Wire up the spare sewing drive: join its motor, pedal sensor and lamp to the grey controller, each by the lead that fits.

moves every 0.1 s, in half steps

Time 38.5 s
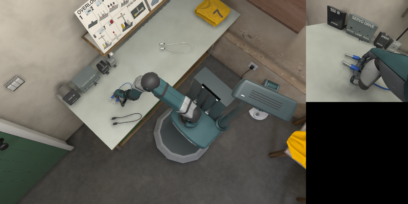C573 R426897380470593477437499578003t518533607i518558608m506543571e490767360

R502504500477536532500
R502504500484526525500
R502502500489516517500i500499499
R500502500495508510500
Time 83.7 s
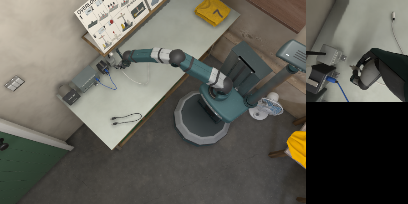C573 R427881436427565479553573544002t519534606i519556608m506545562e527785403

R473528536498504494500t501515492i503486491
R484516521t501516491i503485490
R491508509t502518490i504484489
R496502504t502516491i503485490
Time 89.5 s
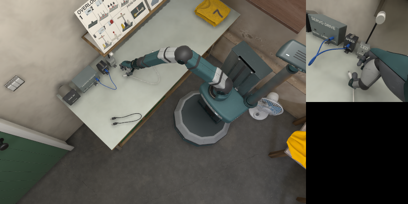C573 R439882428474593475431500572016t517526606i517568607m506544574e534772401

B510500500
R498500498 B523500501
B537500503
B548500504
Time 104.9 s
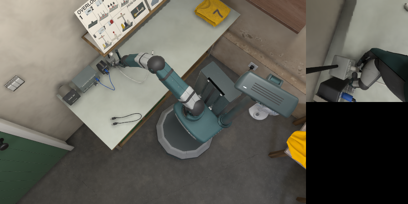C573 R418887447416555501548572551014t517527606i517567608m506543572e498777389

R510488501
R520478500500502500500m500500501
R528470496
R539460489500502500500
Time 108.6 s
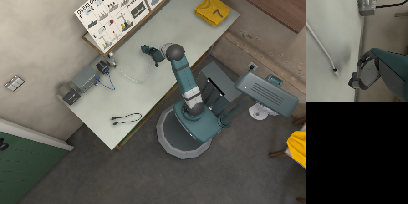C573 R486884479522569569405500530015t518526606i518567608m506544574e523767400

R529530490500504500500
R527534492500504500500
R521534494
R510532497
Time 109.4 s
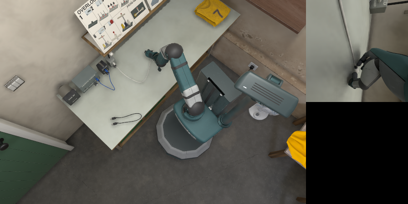C573 R492896478524569568406500533015t517526606i518567608m506544574e522774406

hold
hold
R500502500t500505500i500495500
hold
hold
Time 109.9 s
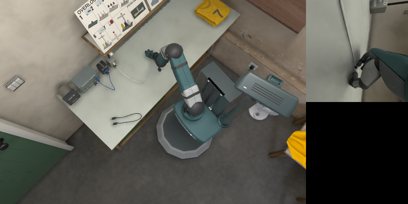C573 R492896478524569568406500533010t517529606i518564608m506544574e522775406

Ri501495500
Ri501495500
Rt501502500i501495500
Rt500503500i500495500
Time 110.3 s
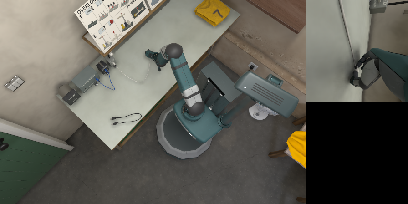C573 R491896478524569568406500533005t517531606i518560608m506544574e522774406

Rt500503500i500495500
Rt501500500i500499500
Rt501501498i501498498m500500499
Rt501505497i501495497m500500497
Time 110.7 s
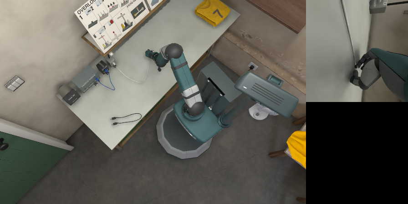C573 R492896478524569568406500533004t518533606i518558608m506544574e522774406

Rt501507497i502493496
Rt500506498i501493497m500500497
Rt500506498i501492497m500500497
Rm500500497
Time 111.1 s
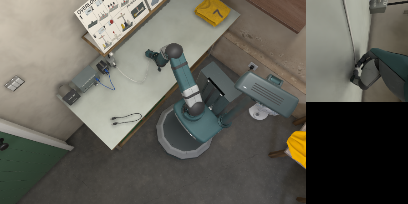C573 R492896478524569568406500533002t518534606i519558608m507544570e522774406

R500498500t500507497m500500497
R500494500m500500497
R498484498t500506498i501493496m500500497
R496472496500498500500t500503499i501495497m500500497
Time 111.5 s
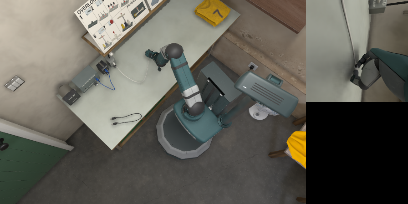C573 R491894477524569568406500533002t518534606i518558608m507544566e522773405

R489458489500496500500t500502499i501496497
R481450481500496500500m500501498
R478446474500494500500m500501499
R476446474500494500500m500501500
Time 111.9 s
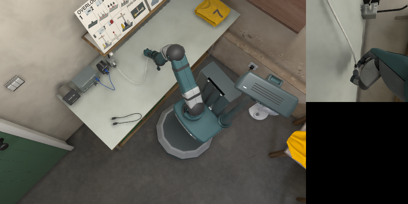C573 R488884473521569569404500529002t518534606i518558608m507544564e523765398

R479458480500494500500
R487472487
hold
R498498498
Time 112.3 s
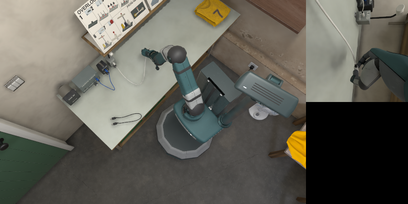C573 R485877470519569570404500527003t518534606i518558608m507545564e524760393

R498500500
hold
R500500500500500500500
R500500500
R494498496500498498500t500504498i501494496
R485494489500494498500t501507497i502491495
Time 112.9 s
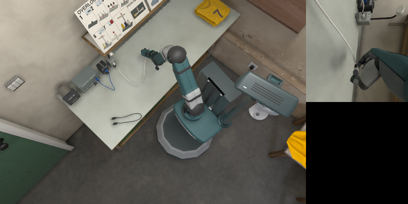C573 R484877470519569570403501525003t518534606i518558608m507545564e524760393

R470488476500490496500m500500499
R453480462498484494500t500508497i502490495
R436476451499478490500
R422470440499474490500
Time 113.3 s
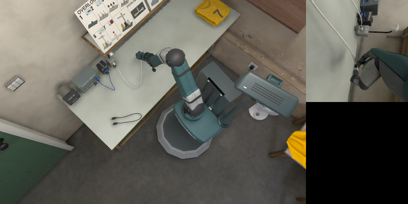C573 R472873461513568572401507512002t518534606i519557608m507545563e522757387

R413468433499470488500t501509496i502490494
R409466431501470488500t501511495i502488492
R409468431501470488500t502512494i502487491
R409468429501470488500t502514493i501485490
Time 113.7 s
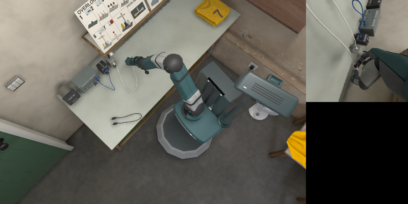C573 R452865447503567574402516489002t517534606i519557608m507545563e519753378

R407470427501470488500t502516491i502484488
R407478427501470488500t502518489i504483487
R407490427501470490500
R407504427503470490500
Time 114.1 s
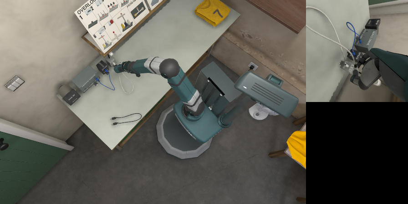C573 R432861432492566574409525468002t518534607i519557608m507545563e514753371

R407514427503470490500
R409524427503472490500
R409530427503472490500
R409532427503472490500
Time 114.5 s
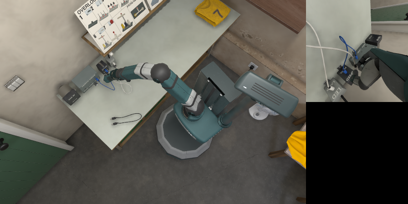C573 R412867417482566573420534450002t518534607i519557608m507545563e503759368

R409530427505472490500
R411530427505474490500
R417530434503476490500
R424530444503480492500
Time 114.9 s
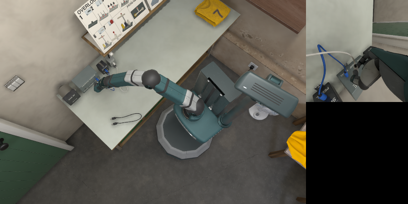C573 R393874403474565571434541438002t518534607i519557608m507545563e491769364

R439526459502486496500
R456520475502490498500
R471514488
R484510497500498500500
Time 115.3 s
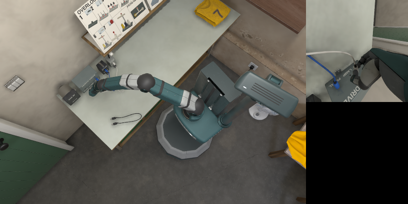C573 R384878399471565570438543434002t518534607i519557608m507545563e484777363

R492506501t501514492i503485490m500500499
Rt500510495i502489493m500501498
Rt500508496i502491494
Rm500501500
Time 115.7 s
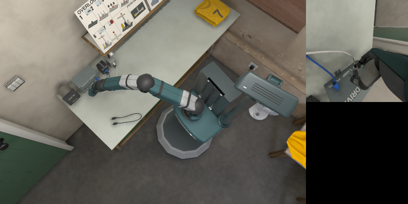C573 R383878399471565570438544434003t518534607i519557608m507546561e483779363

Rm500500501
hold
hold
R500504502
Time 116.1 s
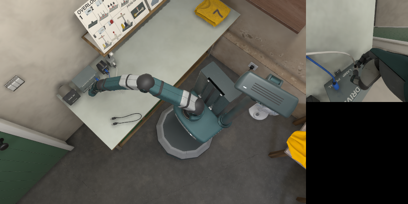C573 R383878399470565570438543434003t518534606i520557608m507546562e483779363

R500510506500502500500
R499518512
R497524516500502502500
R495526518500504502500
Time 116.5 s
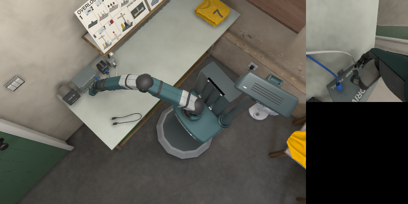C573 R383883402471564571437543435003t518534606i520557608m507546562e482781364

R495524516
R493516514500502500500
R491508511
R491502509
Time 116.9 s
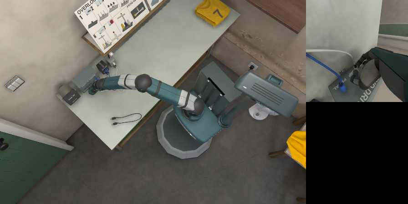C573 R381886405472565571436543436003t518534606i520557608m507546562e480786366

R491500509
R491500509
R493500508
R496498506500500500500
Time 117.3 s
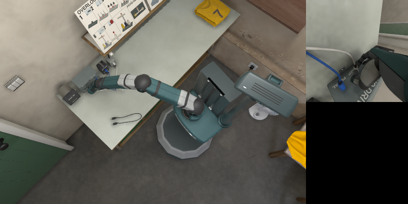C573 R380886406473564571436543436003t518534606i520557608m507546562e480788367

R496496506t501509496i501490493
Rt501510495i501488492
Rt502512494i501487491
Rt502514493i501485490
